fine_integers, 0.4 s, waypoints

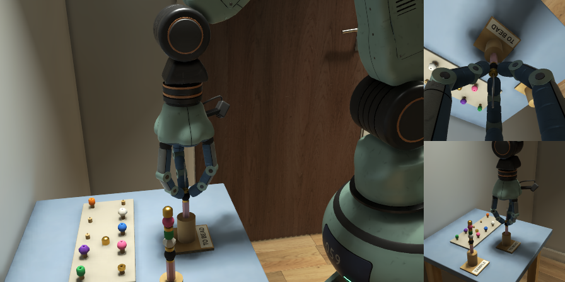R 343 -42 108, 0 -1 -100, 7 100 -1, 12, tips 0 -15 147, 11 7 146, -12 6 146. Camera 515 535 434, -33 -87 -38, -93 36 0
34285,-4171,10771,-1059,-31396,136,1198,0,-1516,14663,1134,650,14618,-1218,636,14602

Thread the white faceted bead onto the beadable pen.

34290,-4176,10792,-1059,-31402,137,2424,0,-2016,14663,1725,1006,14631,-1718,936,14602
